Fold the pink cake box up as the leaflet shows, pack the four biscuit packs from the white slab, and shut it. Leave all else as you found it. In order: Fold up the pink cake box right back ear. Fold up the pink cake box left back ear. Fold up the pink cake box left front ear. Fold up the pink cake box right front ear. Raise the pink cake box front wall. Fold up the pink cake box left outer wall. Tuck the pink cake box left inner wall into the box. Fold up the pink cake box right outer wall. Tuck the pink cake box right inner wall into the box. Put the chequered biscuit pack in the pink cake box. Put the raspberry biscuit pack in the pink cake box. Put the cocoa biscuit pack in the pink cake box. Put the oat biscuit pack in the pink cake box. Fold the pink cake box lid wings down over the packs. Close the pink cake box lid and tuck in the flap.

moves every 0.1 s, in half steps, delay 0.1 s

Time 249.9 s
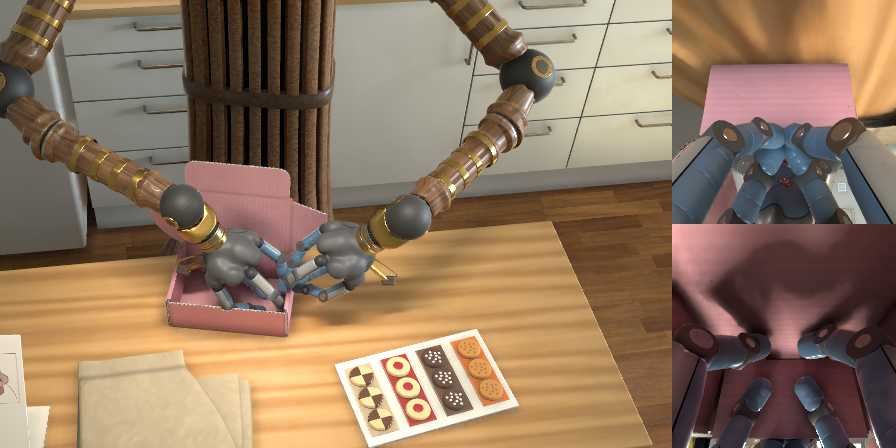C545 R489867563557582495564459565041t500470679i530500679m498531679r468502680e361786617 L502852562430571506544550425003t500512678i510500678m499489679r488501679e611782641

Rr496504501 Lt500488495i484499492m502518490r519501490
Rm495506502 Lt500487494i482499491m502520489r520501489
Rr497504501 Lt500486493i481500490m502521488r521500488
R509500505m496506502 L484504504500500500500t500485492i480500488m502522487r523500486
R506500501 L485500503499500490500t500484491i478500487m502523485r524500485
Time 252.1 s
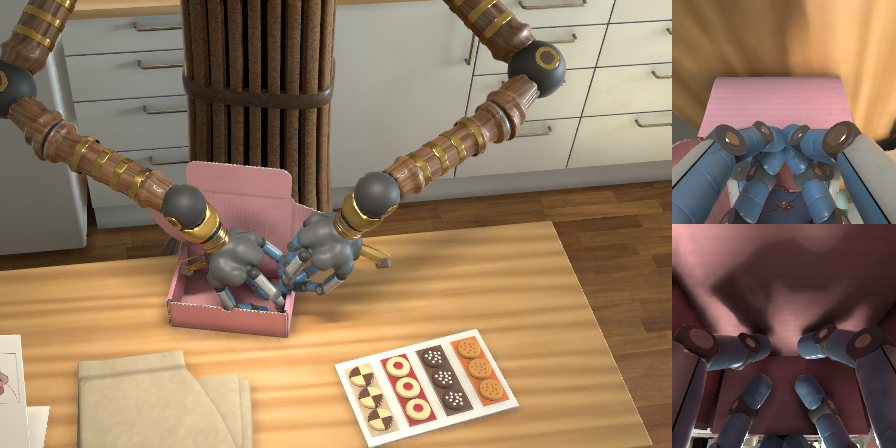C545 R490867562557582495564460566037t500470679i530500679m501527678r472497678e362786616 L502852561451587503556534424003t500510678i508497677m497487681r487499680e611769628

Rr498504501 L491532504m502513493
R502500501m496506502 L488534505i493503497r512503494
R500500500r497505501 L488536505t500495498i492503498r513503494
Li492504498
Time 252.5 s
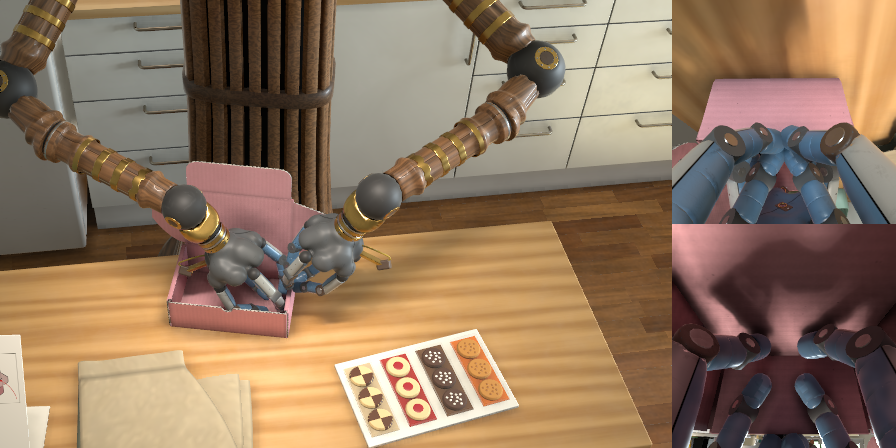C545 R490867562557582495564460566038t500470679i530500679m501527678r472498678e362786616 L502852561450587503556534424002t500508678i508496677m497487681r487498680e611769628

Rm496506501 L488536505t500497499i496504500m502511495r510503496
Rr497504501 Lm502511495r510504496
Rm496506502r497504502 Lt500498499m502511495r509504496
Li497506499
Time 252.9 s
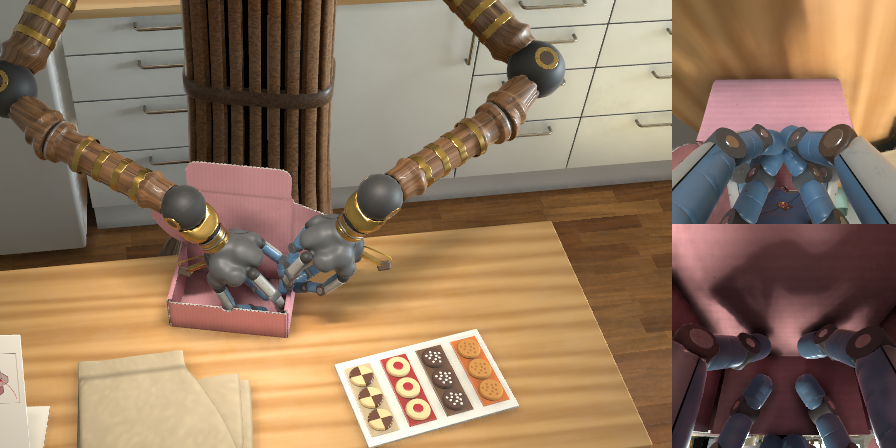C545 R490867562557582495564460566039t500470679i530500679m501529678r471500678e362786617 L502852561450586503555535424003t500508679i507495677m497485682r487497681e611769628

Rm495506502r496504501 Lt500498498i498506499m501511494r509505495
hold
R499496502 L484536507
R496496502 Lt500499499i498506500m501510495r508505496
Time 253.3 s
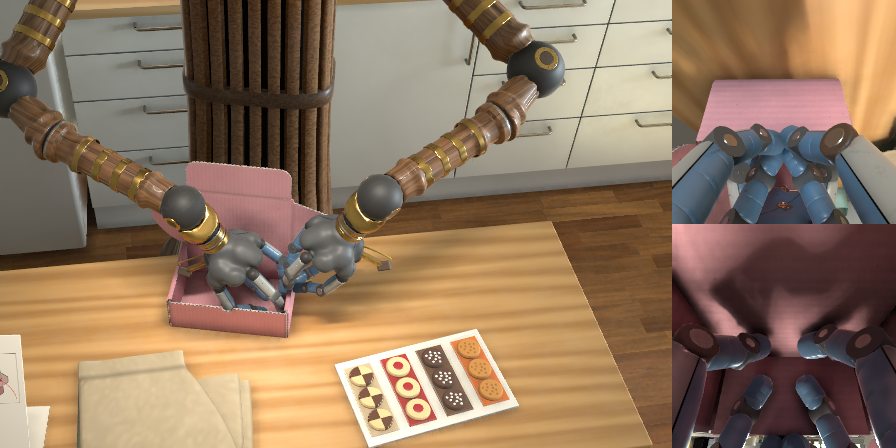C545 R489867562557582495564460566040t500470679i530500679m500530679r471500679e361786617 L502852561450586503555535424003t500508678i507495676m497486681r486497680e611770628

R495496501r497503501 L485536505i498506500
Li498507500m501509495r508505496
R497498501m499503501r499501501 L487526506i499507500m500509495
Rr499500500 L488514505502500501500
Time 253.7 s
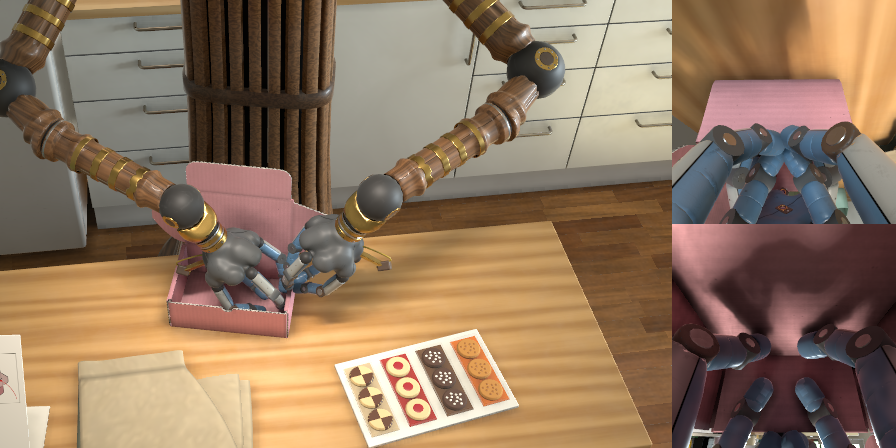C545 R489867562557582495563460566042t500470679i530500679m498532679r469503679e361786617 L502853561450587503555535424003t500509678i507495676m496486681r486498680e611770628

Rm500502501r500499500 L491506504501500505500
Rr501498499 L494498503502498508500t500498499m500508496r508504497e501510510
Rm501500500r501498500 L495496504500498507500t500495497i494504498m501512494r512503494
Rr502498499 Lt500492496i492503497m501514493r514502493
